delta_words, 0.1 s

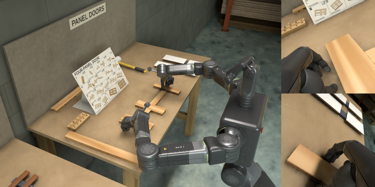R 188 1082 1655, 0 100 1, 49 -1 87, 59, tips 15 9 124, 24 84 126, 7 83 125, -10 41 64, -21 39 58. L -42 1084 1212, 16 95 27, 87 0 -49, 17, tips 15 -24 124, 15 -69 125, 6 -43 75, -10 -40 66, -21 -39 60. Base. Camera 1100, 1 57 82, 100 -1 0

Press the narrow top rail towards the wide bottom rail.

R up 23 close 1t500502500i500500500m500500500r500500502l500500502 L right 0t500500500i499500500m500500500r500500500l500500500 B500500500
